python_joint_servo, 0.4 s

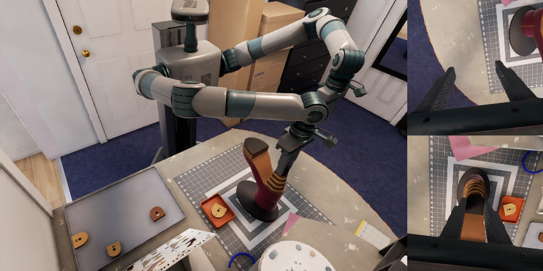R joints 112 4 -102 58 -67 93 -130, 707 8 299, 1 0 -100, 4 -100 0, 33. L joints 133 32 -125 86 -54 86 -137, 632 245 351, 0 0 -100, 4 -100 0, 79. Torso joints 571. Base. Camera 952 -505 909, -59 40 -70, 52 85 4
right.servo_j([1.954, 0.076, -1.781, 1.015, -1.166, 1.615, -2.277])
right.gripper.move(0.033)
left.servo_j([2.322, 0.566, -2.174, 1.501, -0.947, 1.497, -2.385])
left.gripper.move(0.079)
torso.move(0.571)
base.move(0.000, 0.000, 0.000)

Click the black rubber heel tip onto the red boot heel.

right.servo_j([1.926, 0.076, -1.790, 1.022, -1.171, 1.601, -2.275])
right.gripper.move(0.000)
left.servo_j([2.318, 0.561, -2.173, 1.489, -0.945, 1.501, -2.392])
torso.move(0.569)
